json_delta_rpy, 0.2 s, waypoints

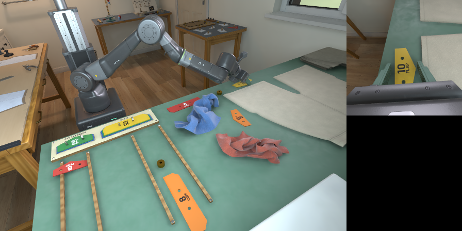R 380 768 796, -11 71 -69, 99 15 0, 62. Base. Camera 1059 56 1302, -73 30 -61, 43 90 -8

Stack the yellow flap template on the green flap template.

{"arm": {"position": {"x": 0.1, "y": 0.1, "z": -1.1}, "rotation": {"roll": -0.3, "pitch": -0.4, "yaw": 0.0}, "grip": 0.41}, "base": {"forward": 0.0, "left": 0.2, "turn_left": 0.0}}
